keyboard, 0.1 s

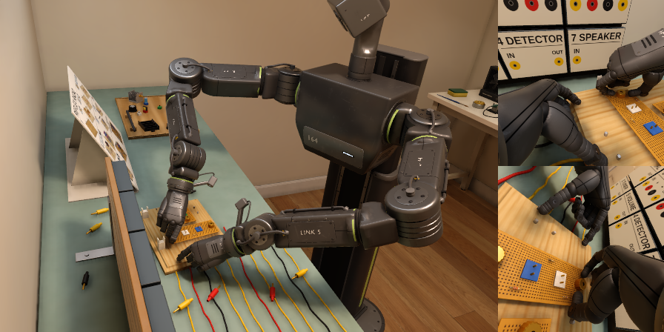R -142 658 805, -24 97 0, 4 1 -100, 13, tips 12 22 91, 15 57 91, 6 37 54, -8 34 48, -18 34 44. L -73 654 744, -32 76 56, 88 1 48, 57, tips 13 11 103, 13 -81 106, 5 -36 62, -9 -33 56, -18 -33 51. Base. Camera 679, 4 48 88, 100 -8 0

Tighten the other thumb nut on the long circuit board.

R> a1 s1 q6 x1 thumb 1 0 0 ring -1 1 1 little 0 1 2 L> x2
